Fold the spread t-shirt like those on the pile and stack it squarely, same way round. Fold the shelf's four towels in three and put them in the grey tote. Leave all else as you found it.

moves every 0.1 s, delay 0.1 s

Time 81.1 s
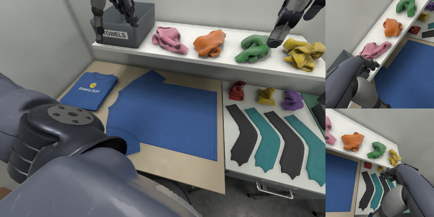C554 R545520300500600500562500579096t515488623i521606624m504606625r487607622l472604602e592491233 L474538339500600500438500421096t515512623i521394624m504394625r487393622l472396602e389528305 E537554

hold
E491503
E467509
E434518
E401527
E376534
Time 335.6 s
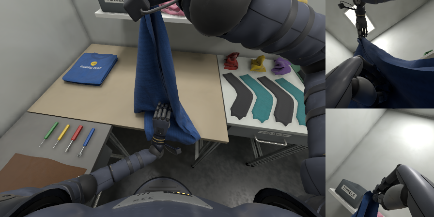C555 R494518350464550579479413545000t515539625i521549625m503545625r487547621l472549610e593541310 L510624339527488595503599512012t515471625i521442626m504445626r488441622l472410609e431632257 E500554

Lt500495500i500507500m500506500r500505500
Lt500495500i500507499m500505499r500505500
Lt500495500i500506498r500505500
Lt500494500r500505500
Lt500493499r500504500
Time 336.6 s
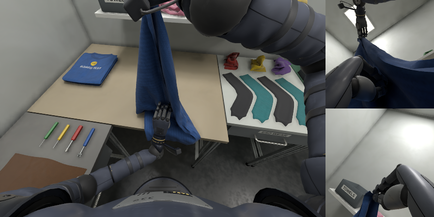C555 R494518350464550579479413545000t515539625i521549625m503545625r487547621l472549610e593541310 L510624338527489596503599511000t515463625i522450625m504452626r488453622l472410609e430632256 E500554

L486492486491500503500l500501500
L482490489489500503500l500502501
L478487494488501503500
L475485499488503504500
L471483504489505504500l501500500
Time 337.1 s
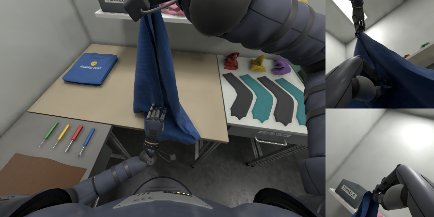C555 R494518350464549579479413545000t515539625i521549625m503545625r487547621l472549610e593541310 L503621333528505596499600495000t514461624i522450626m502453626r488453622l472412609e418631246 E500554

L470482505491505503500l501498499e467485489
L472483505492505502500
L479487503494503502500
L487491502496502501500
L494496501
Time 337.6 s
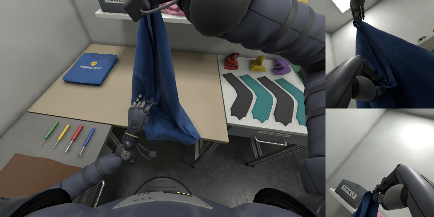C555 R494518350464549579479413545000t515539625i521549625m503545625r487547621l472549610e593541310 L488613335535524591491597477000t514460624i522450626m502453626r488453622l473413610e402623241 E500554

hold
hold
hold
hold
hold
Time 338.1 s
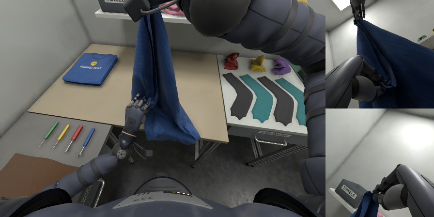C555 R494518350465550579479413545000t515539625i521549625m503545625r487547621l472549610e593541310 L486612335536527590490596475000t514460624i522450626m502453626r488453622l473414610e400622240 E500554

L499500501
hold
hold
hold
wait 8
R505502501499501500500 L497498502499500501500
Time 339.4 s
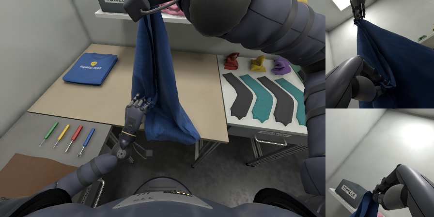C555 R494518350464549579479413545000t515539625i521549625m503545625r487547621l472549610e593541310 L486612335536526590490596475000t514460624i522450626m502453626r488453622l473414610e400622240 E500554

R511505502498502500500e508498495 L495496505497499501500
R519508504497504499500 L492493508495499502500
R526511505496506498500 L489490511494499503500
R531515506495507498500 L486487515492498503500
R533517507495507498500 L486485517491498503500
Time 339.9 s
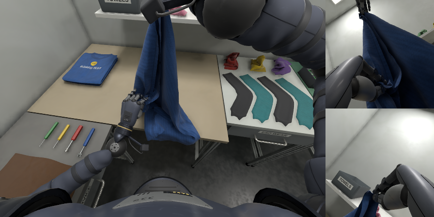C555 R503522352471554579481416551000t515539625i521549625m503545625r487547621l472549610e598542307 L481608340533535588487594467000t515460624i522450626m502453626r488453622l473414610e399621240 E500554

R535518508494508498500e523506486 L487484518491498503500
R535519508494508498500e522505485 L489484519491498503500
R534519508494508498500e522507485 L491484519491498503500i497520490
R534519509495507499500e522508483 L491484520492498503500
R534520508495507499500 L493482520492498502500
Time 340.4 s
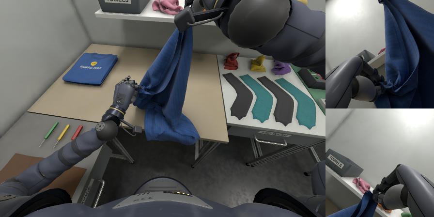C555 R523533356484563576487422562000t515539625i521549625m503545625r487547621l472549610e610546300 L475600350528551582484586452000t514460624i522450626m502453626r488453622l473413610e392614254 E500554

R535520508494507499500 L494480520492498502500
R535520508494507499500 L495479521492499503500
R534520508495507499500 L495479522492499503500
R533522508495507499500 L496480523492499502500
R533522509495507500500 L496481523492498502500
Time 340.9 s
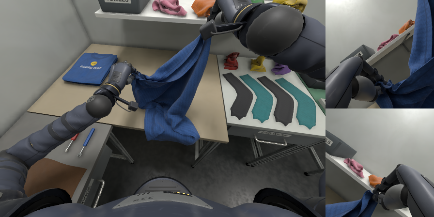C555 R542544360494571571494429570000t515539625i521549625m503545625r487547621l472549610e620551290 L472590361523563574481577440000t514459624i521449626m502453626r488453622l473413610e388602271 E500554

R533522509495507500500e514504482 L497482524492498502500
R532522510494507499500 L498484524492499502500
R532522510495507499500 L498486524493499502500
R531523511496508500500 L498488525494499502500
R531523512496508501500 L499489526495500501500
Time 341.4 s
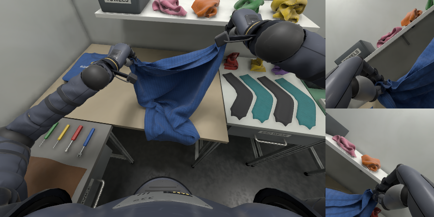C555 R560557365503577564504436577000t515539625i521550625m503545625r487547621l472549610e627555280 L471582374518574565479567429000t514459624i521449626m502453626r488453622l473413610e390592286 E500554

R530524513496509500500 L500490527495500501500e508483520
R530525513497509500500 L500491528495500502500
R529524513497508500500 L500491528495500501500
R527522512497508500500e503502495 L500493525496500501500
R523519511498507500500 L500494522497500501500
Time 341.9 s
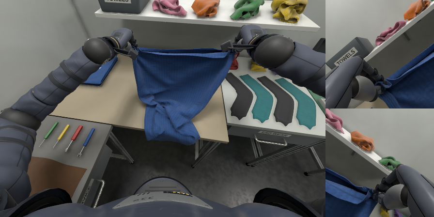C555 R576570372512581557516441579000t515539624i521550625m503545625r487547621l472549610e630559275 L471577388517580557478559423000t514459624i521449626m502453626r488453622l473413610e396584296 E500554

R516514508498505500500 L500496517498499501500
R511510505499504500500 L500498512498499501500
R506505503
hold
R500499499
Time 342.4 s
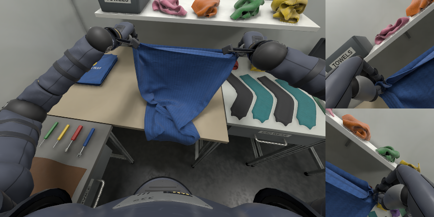C555 R583576375516582555523443579000t515539624i521550626m503545625r487547621l472549610e630560275 L471576395516583554477556420000t515459624i521449626m502452626r488453622l473413610e400580301 E500554

hold
R500499499499500500500
Ll500499500
hold
hold
hold
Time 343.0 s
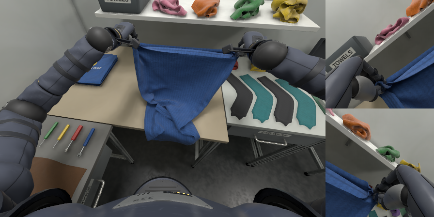C555 R583576375516583554523444580000t515539624i521550626m503545625r487547621l472549610e630560275 L471576395516583554477556420000t515459624i521449626m502452626r488453622l472412609e400580302 E500554

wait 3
R500501504 L499502504
R501505508 L500506509
R502510515500499500500 L501510515
R502513521500498500500 L503514520
R502516525 L504517524
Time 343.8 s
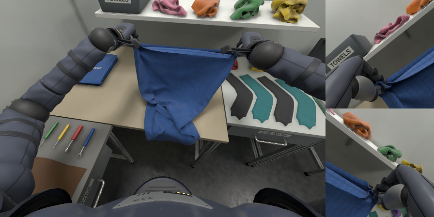C555 R583578379515583554522444580000t515539624i521550626m503545625r487547621l472549610e629561277 L472578399515583554477556420000t515459624i521449626m502452626r488453622l472412609e402581303 E500554

R503518527501499500500 L503519527
R503519529501498500500 L503519529
R503519529e490506513 L504519528
R503517526500498500500e490504513 L504517526
R502514522e491504511 L503515522
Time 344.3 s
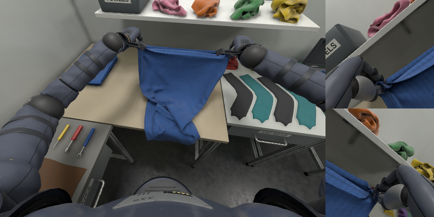C555 R585588393514583555520444580000t515539624i521550626m503545625r487547621l472549610e624565283 L475588413516583554477556420000t515459624i521449626m502452626r488453622l472412609e412582307 E500554

R501510516 L502511516
R501506511 L501507511
R500503505 L500503505
hold
hold
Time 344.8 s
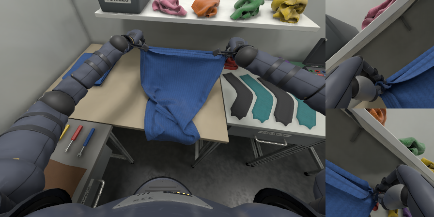C555 R586594401513583555519444580000t515539624i521550626m503545625r487547621l472549610e621567287 L476594421515583554478556420000t515459624i521449626m502452626r488453622l472412609e418582310 E500554

hold
hold
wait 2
R500499499 L499500498 B501500499
R500499497 L499500497 B503500499
R499500496500499500500 L498500496 B504500498
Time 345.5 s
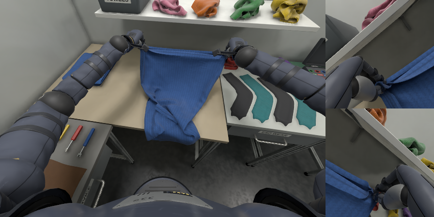C555 R586593401513583555519444580000t515539624i521550626m503545625r487547621l472549610e621567288 L476593421515583554477556421000t515459624i521449626m502452626r488453622l472412609e418582310 E500554

R499501496 L498500495 B505500497
R498500495 L497500493 B506500497
R498499493 L497500492 B508500497
R496500493 L496500491 B509500496
R496500493500499499500 L495500490500499500500e490501495 B509500495
